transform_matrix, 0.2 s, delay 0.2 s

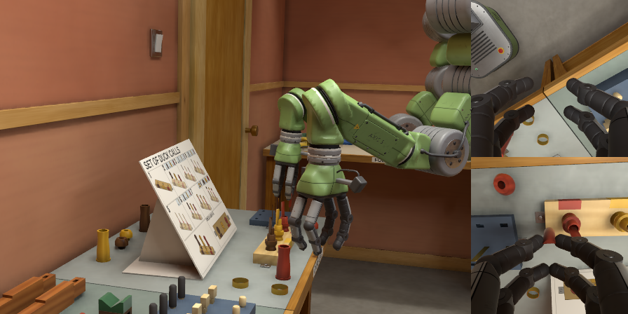R 492 -122 946, 9 -3 -100, 1 100 -3, 10, tips 19 -13 147, 18 13 147, -18 6 144, -18 -8 145. L 320 440 982, 0 0 -100, 57 82 0, 36, tips 18 26 146, 18 -26 147, -18 -26 147, -18 26 147. Base. Camera 205 1490 1301, 26 -95 -15, -96 -26 3
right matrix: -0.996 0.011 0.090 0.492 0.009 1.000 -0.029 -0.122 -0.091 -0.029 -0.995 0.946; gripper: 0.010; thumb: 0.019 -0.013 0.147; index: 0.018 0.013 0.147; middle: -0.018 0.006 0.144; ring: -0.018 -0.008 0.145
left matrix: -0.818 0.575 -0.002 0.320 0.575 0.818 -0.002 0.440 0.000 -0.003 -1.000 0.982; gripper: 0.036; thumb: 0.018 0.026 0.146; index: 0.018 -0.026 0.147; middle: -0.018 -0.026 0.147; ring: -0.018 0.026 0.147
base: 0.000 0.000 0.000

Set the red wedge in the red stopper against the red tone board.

right matrix: -0.996 0.012 0.090 0.491 0.010 1.000 -0.021 -0.107 -0.090 -0.020 -0.996 0.946; gripper: 0.000; thumb: 0.019 -0.007 0.145; index: 0.018 0.004 0.144; middle: -0.018 0.004 0.144; ring: -0.018 -0.006 0.144
left matrix: -0.818 0.575 -0.001 0.320 0.575 0.818 -0.002 0.440 -0.001 -0.002 -1.000 0.982; middle: -0.018 -0.025 0.147
